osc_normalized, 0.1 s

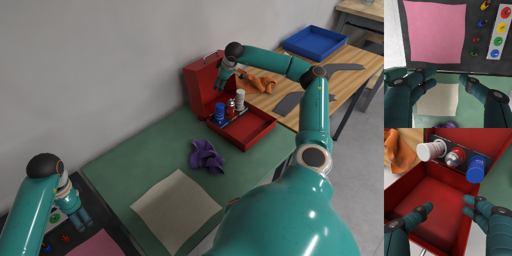R 600 -440 249, 41 -22 -88, -31 88 -37, 52, tips 0 -35 145, 12 34 146, -12 34 147. L 449 335 238, -1 -1 -100, 100 0 -1, 39, tips 0 29 146, 12 -28 147, -12 -28 147. Base. Camera -44 335 948, 53 -48 -70, -69 -72 -2

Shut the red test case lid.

[0.022, -0.024, 0.060, -0.072, 0.004, 0.135, 0.18, 0.000, 0.000, 0.000, 0.000, 0.000, 0.000, 0.000, 0.000, 0.000, 0.000, 0.000, 0.000, 0.000, 0.000, 0.000, 0.37, 0.000, 0.000, 0.000, 0.000, 0.000, 0.000, 0.000, 0.000, 0.000, 0.000, 0.000, 0.000]
